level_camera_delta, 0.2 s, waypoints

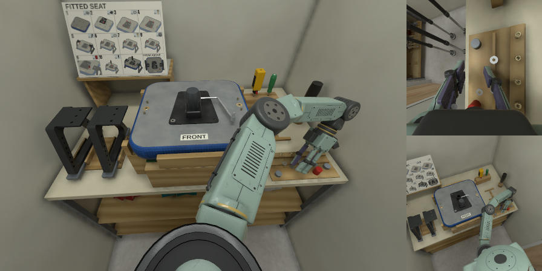R 376 555 361, -42 82 -39, -6 40 91, 40. Base. Head -4 47. Camera 1327, 0 73 68, 100 0 0

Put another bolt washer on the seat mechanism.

R500504500500500500500 B500500500 E498499
